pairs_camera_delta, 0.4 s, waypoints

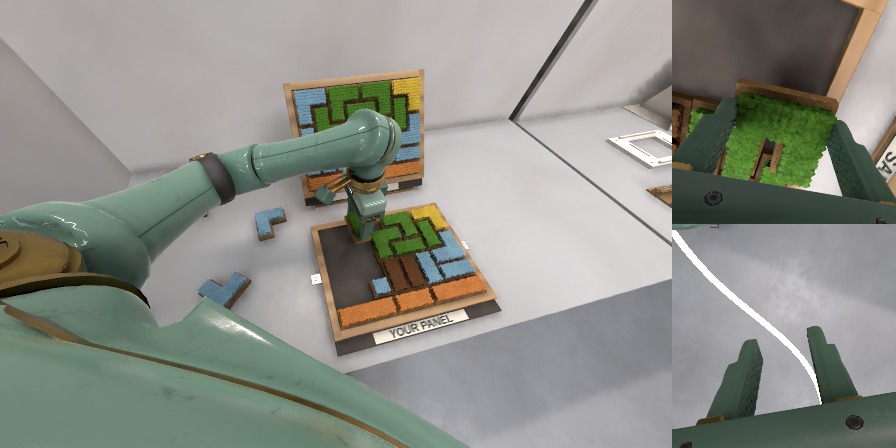R 492 306 202, 1 58 81, 67 -60 43, 36. L 51 -6 513, -1 59 81, -31 -77 56, 69. Base. Head 26 54. Camera 485, 0 -58 -81

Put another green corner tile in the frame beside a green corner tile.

R: position x=+0 y=+0 z=+0 rotation rx=+0.1 ry=+0.0 rz=+0.0 | L: position x=+9 y=+2 z=+1 rotation rx=+0.4 ry=+2.9 rz=+3.3 grip=-10 | base forward=+0 left=+0 turn_left=+0.0
